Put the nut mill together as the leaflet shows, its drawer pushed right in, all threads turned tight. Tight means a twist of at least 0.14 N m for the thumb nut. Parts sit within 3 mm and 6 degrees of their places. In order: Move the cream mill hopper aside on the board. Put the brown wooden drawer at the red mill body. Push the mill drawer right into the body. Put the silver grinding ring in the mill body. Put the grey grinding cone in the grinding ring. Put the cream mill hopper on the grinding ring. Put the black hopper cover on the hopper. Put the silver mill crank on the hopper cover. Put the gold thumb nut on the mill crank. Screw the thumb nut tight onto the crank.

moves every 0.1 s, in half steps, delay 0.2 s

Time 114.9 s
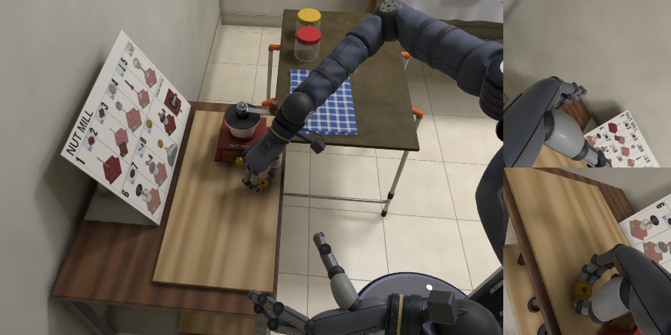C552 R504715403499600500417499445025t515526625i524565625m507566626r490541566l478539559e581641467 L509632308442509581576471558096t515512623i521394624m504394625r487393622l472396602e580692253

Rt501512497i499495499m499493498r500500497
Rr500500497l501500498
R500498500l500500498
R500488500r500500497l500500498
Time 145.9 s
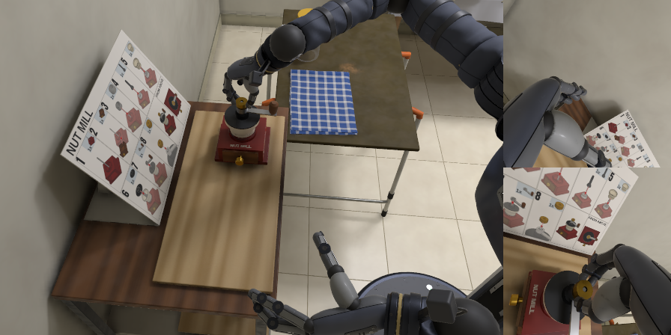C552 R492676437500600500413500550022t515528624i524564625m506565625r490543556l478541551e582623468 L509632308442509581576471558096t515512623i521394624m504394625r487393622l472396602e580692253

R498498496500528500500
R498498496500540500500
R498498496502548498500
R498498496502552498500
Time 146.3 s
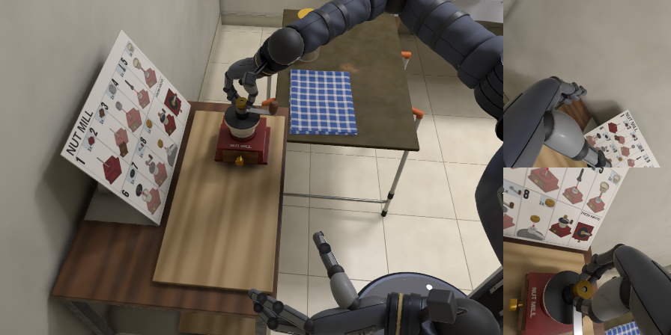C552 R492676437499600499422500562021t516528624i524564625m506565625r490543556l478541551e580623467 L509632308442509581576471558096t515512623i521394624m504394625r487393622l472396602e580692253

R498498496502554500500
R498498498502554500500
R500498498500554498500t508525491m499484493e457492465
R500498500500556498500
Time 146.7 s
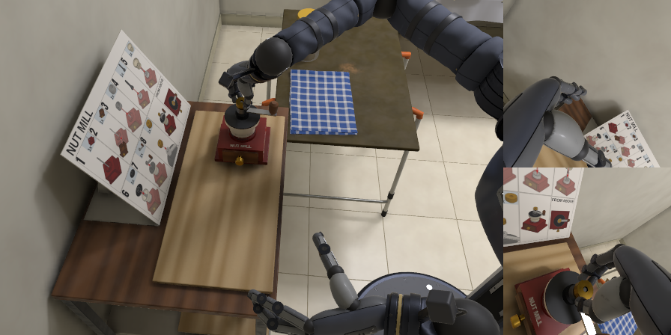C552 R492676437499600500451500587021t513529624i524563625m506566626r490543556l478541551e572622462 L509632308441509581576471558096t515512623i521394624m504394625r487393622l472396602e580692253

R500498500502554498500t510525491
R500498500502546500500
R502498500502536500500t512525491
R502498500500520498500
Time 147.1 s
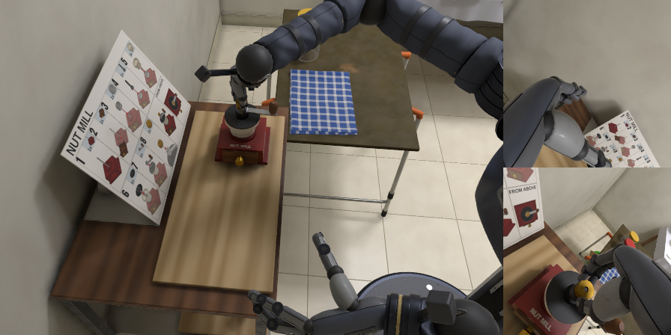C552 R491676437500600500488500599020t512529624i525563625m506566626r490543556l478541551e564621455 L509632308441509581576471558096t515512623i521394624m504394625r487393622l472396602e581691253

hold
R504498499500502500500t514525491m499483493
hold
hold
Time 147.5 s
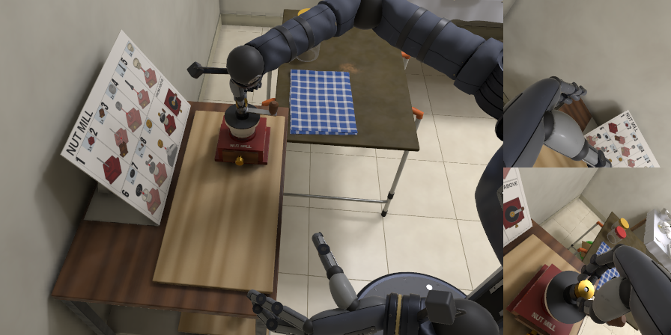C552 R491676437500600500499500600020t511529624i525563625m506566626r490543556l478541551e561622452 L509632308442509581576471558096t515512623i521394624m504394625r487393622l472396602e581691253

R502498500500514500500t515525491i496490496
R502498500500524500500e486486482
R504500499500528498500
R508498497500526498500t498516494m500482492e485482480
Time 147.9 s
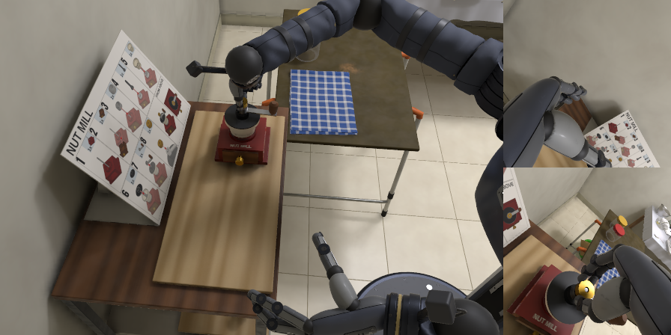C552 R491676437499600500505500600018t520531624i524562624m506566626r490543556l478541551e560622451 L509632308442509581576471558096t515512623i521394624m504394625r487393622l472396602e581691253

R509496493500516500500t490509497i499494498m500486495
Ri500494499
Rt490507498i500494499m500488496
Rt490507497i500492498m500486495
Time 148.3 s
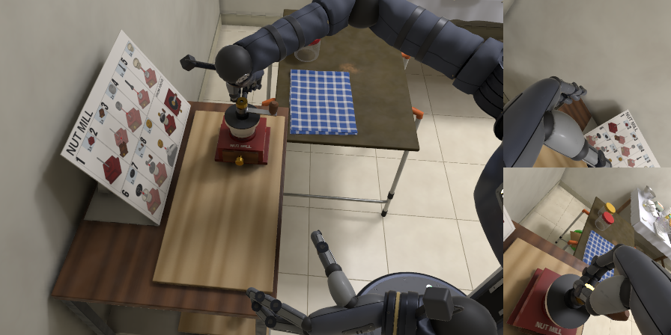C552 R490676438499600500520500598000t528547618i522558623m506562625r490543556l478541551e558619448 L509632309442509581576471558096t515512623i521394624m504394625r487393622l472396602e580691253

R503496496500500500500t490508497
R503496496i499492497m499485494
hold
Rt491510496i498492497m499485494
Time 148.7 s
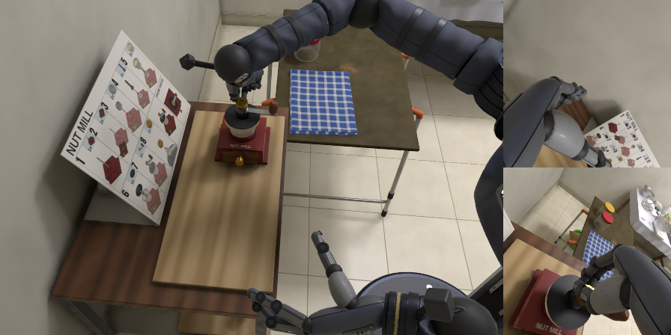C552 R490676439499600500521500598000t527547619i523556624m506561625r490543556l478541551e557619448 L509632308442509581576471558096t515512623i521394624m504394625r487393622l472396602e580692253

R502498498500500500500
hold
Rt492511495i499492497
Rm499486494
R502498498500500500500
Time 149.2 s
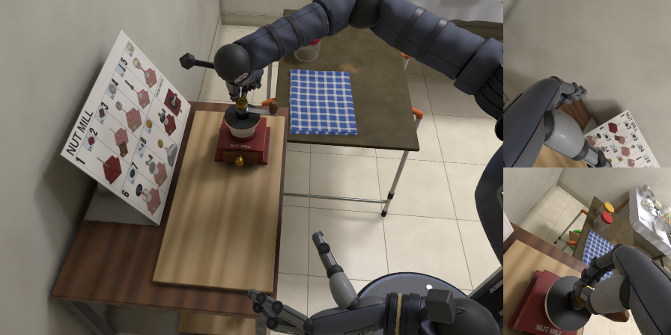C552 R490676439499600501522499598000t527547620i522555624m506559626r490543556l478541551e557619448 L509632308442509581576471558096t515512623i521394624m504394625r487393622l472396602e580692253

hold
Ri499493498
hold
Rt492510494m500486493
Rt495507495i499496498m500488494l500500501
Rt493494500i500505500m500498497r500498503l500500503
Rt491477504i501516502m500511500r500498507l501498507
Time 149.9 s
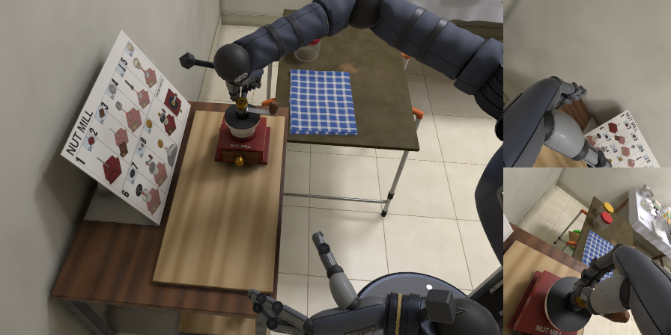C552 R490676439499600501522499598000t527546620i522555624m506558625r490543556l478541551e557619448 L509632308442509581576471558096t515512623i521394624m504394625r487393622l472396602e580692253

Rt490471505i501520502m500514500r500498508l501498505
Rt489471505m500516501
Rt487470504m500508500r500499503l500500502
Rt485470503r500500502
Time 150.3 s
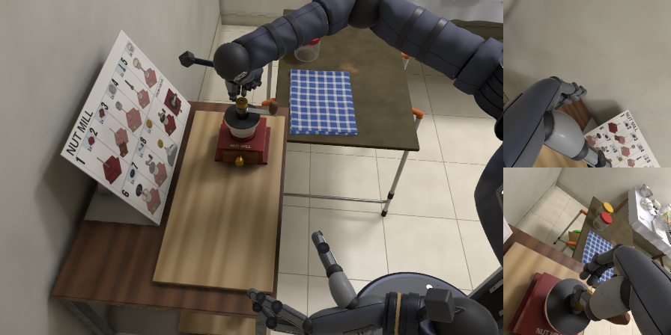C552 R490675440499600501523499597016t526539619i523572626m506569625r490541563l479539557e558619448 L509632308442509581576471558096t515512623i521394624m504394625r487393622l472396602e580692253

Rt491489501i501500500
R502500500t500503501r500500501l501500501
R505502493498496498500t503509501
R506500487t504509500i500499500e500488498
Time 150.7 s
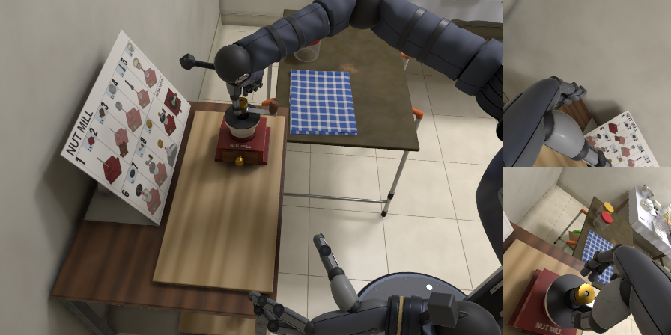C552 R491675438499600501522499598051t511509624i524576626m506574625r490541566l478539558e557619447 L509632307441509581576471558096t515512623i521394624m504394625r487393622l472396602e580692253

Rl500500501e499484496
hold
hold
hold
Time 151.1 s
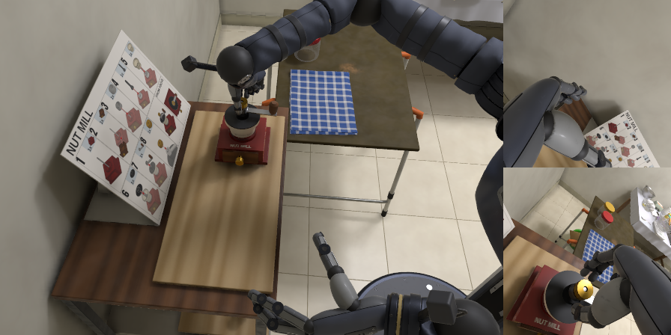C552 R492675437500600500520500598041t515518624i524575626m506574625r490540566l479539559e558617447 L509632308442509581576471558096t515512623i521394624m504394625r487393622l472396602e581691253

hold
R500496500
R502486500
R502472500t500496500i500504499m500505500
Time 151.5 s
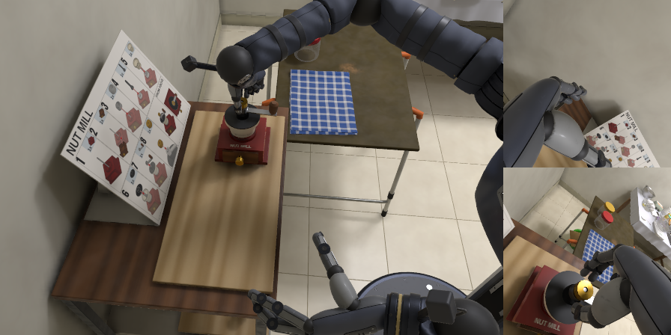C552 R491675437500600500520500598041t515519624i524575626m506574625r490540566l479539560e558617447 L509632308442509581576471558096t515512623i521394624m504394625r487393622l472396602e580692253

R502454504500498502500t500487500i500513499m500513500e510464501
R505444507499494506500t500480500i500521500m500520500e521454509
R509448511500486514500t500480500i500520500m500519500
R514462518499478522500i500511500
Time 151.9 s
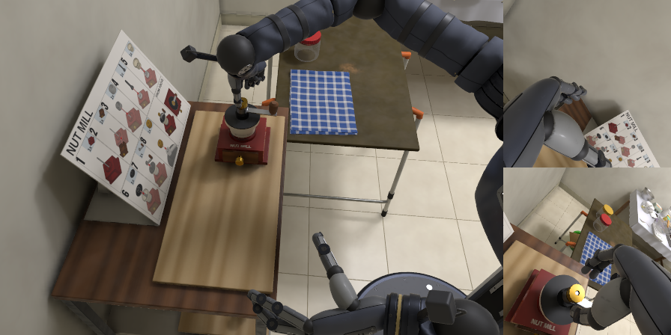C552 R492668438499600500519500598058t515511624i524583625m506583625r490540566l479539560e559613448 L509632308442509581576471558096t515512623i521394624m504394625r487393622l472396602e580692253

R518472528497474527500i500504500
R523480537498474529500
R528484545498474529500
R533488556497474527500
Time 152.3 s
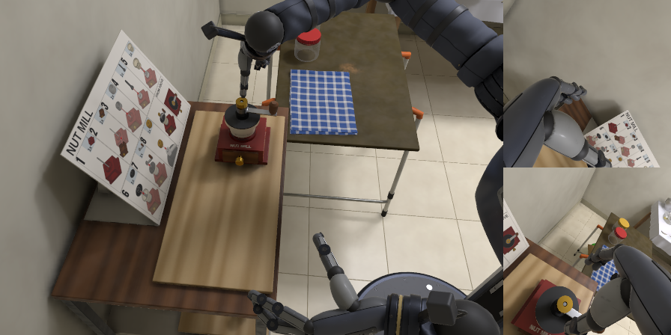C552 R494660442482598497502503600090t515494624i524599626m507599625r490540566l479539560e570609457 L509632308442509581576471558096t515512623i521394624m504394625r487393622l472396602e580692253

R543494571499474526500
R549498582499474526500
R547502583499478524500
R542504575499482520500
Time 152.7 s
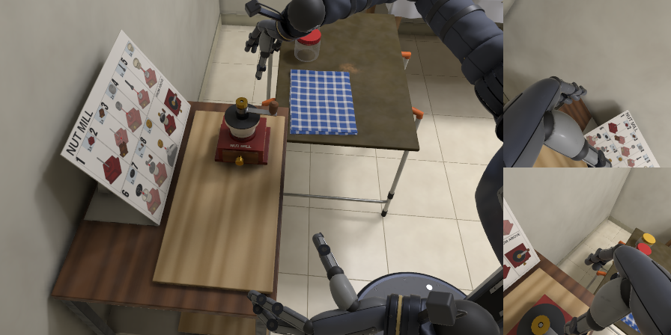C552 R502658455463592491481502598090t515494624i524599626m506599625r490540566l479539560e592618472 L509632308442509581576471558096t515512623i521394624m504394625r487393622l472396602e580692253

R531504552500488512500
R518502530499494506500
R506500513
R501500504500500502500
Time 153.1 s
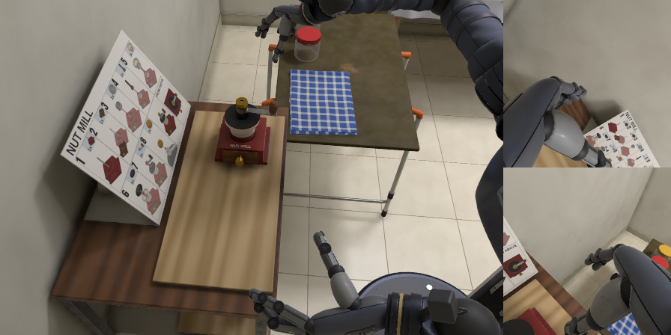C552 R510658469453587485469500595090t515494624i524599626m506599625r490540566l479539560e614631478 L509632308442509581576471558096t515512623i521394624m504394625r487393622l472396602e580692253

hold
hold
hold
hold
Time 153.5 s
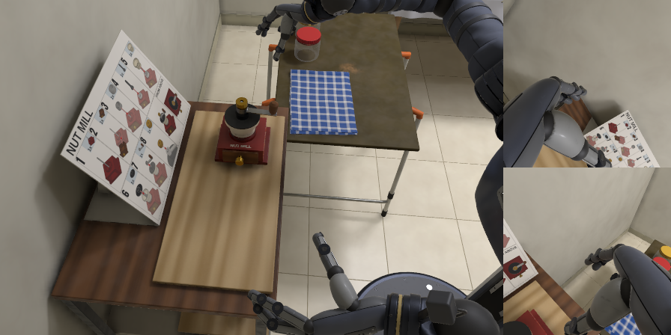C552 R510658470452586484469500595090t515494624i524599626m506599625r490540566l479539560e617633478 L509632308442509581576471558096t515512623i521394624m504394625r487393622l472396602e580692253

R500500500
hold
hold
hold
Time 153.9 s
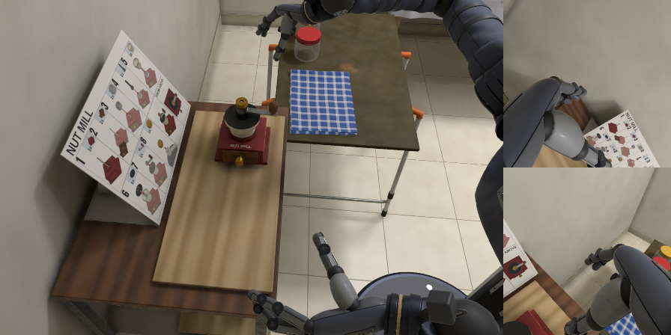C552 R510658470452586485469500595090t515494624i524599626m506599625r490540566l479539560e617633478 L509632308442509581576471558096t515512623i521394624m504394625r487393622l472396602e580692253

hold
hold
hold
hold
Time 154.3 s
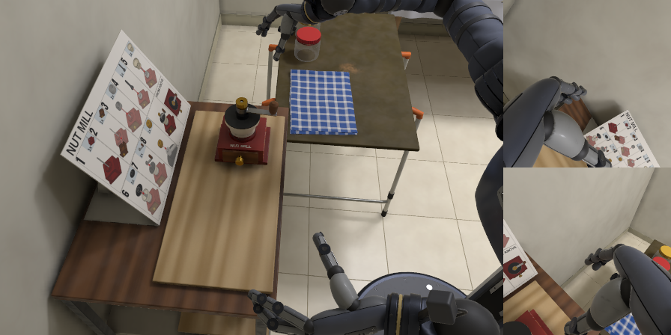C552 R510658470452586485469500595090t515494624i524599626m506599625r490540566l479539560e617633478 L509632308442509581576471558096t515512623i521394624m504394625r487393622l472396602e580692253

done
